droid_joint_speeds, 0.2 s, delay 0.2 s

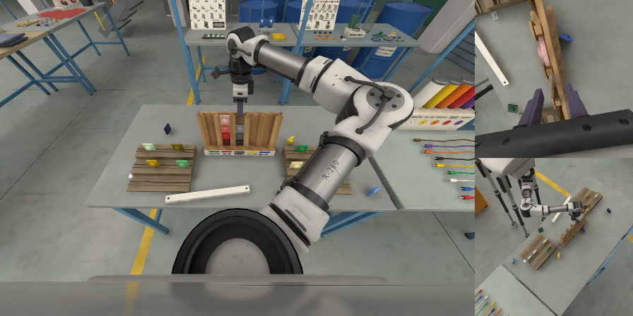R joints 51 107 -86 97 -73 92 -43, 753 -10 250, 0 0 -100, 100 -2 0, 36. Torso joints 663. Base. Head 0 54. Camera 243 0 644, 58 0 -81, 0 -100 0

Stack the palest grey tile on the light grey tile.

[0.04, 0.06, 0.08, -0.03, 0.07, 0.08, -0.05, 0.67, 0.000, 0.000, 0.000, 0.00, 0.00, 0.00]
